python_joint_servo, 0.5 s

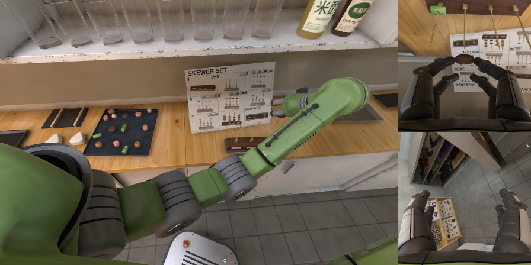R joints 47 -24 68 74 88 125 -8, 215 -616 100, -44 -61 -66, -1 74 -67, 126, tips 18 -74 147, 18 74 147, -18 74 147, -18 -74 147. L joints -44 48 12 72 88 140 80, 621 -118 231, 60 23 -77, -36 93 0, 34, tips 18 24 146, 18 -26 146, -18 -18 145, -18 19 145. Torso joints 670. Base. Head 19 52. Camera 104 23 659, 57 21 -79, 33 -94 0
right.servo_j([0.826, -0.427, 1.189, 1.296, 1.532, 2.177, -0.142])
right.gripper.move(0.126)
right.move_thumb(0.018, -0.074, 0.147)
right.move_index(0.018, 0.074, 0.147)
right.move_middle(-0.018, 0.074, 0.147)
right.move_ring(-0.018, -0.074, 0.147)
left.servo_j([-0.764, 0.843, 0.216, 1.263, 1.541, 2.440, 1.405])
left.gripper.move(0.034)
left.move_thumb(0.018, 0.024, 0.146)
left.move_index(0.018, -0.026, 0.146)
left.move_middle(-0.018, -0.018, 0.145)
left.move_ring(-0.018, 0.019, 0.145)
torso.move(0.670)
base.move(0.000, 0.000, 0.000)
head.move(0.340, 0.912)

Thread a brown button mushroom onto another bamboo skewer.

right.servo_j([0.825, -0.426, 1.189, 1.295, 1.531, 2.177, -0.141])
left.servo_j([-0.850, 0.721, 0.161, 1.390, 1.508, 2.147, 1.633])
left.gripper.move(0.019)
left.move_thumb(0.018, 0.020, 0.146)
left.move_index(0.018, -0.019, 0.145)
head.move(0.342, 0.912)
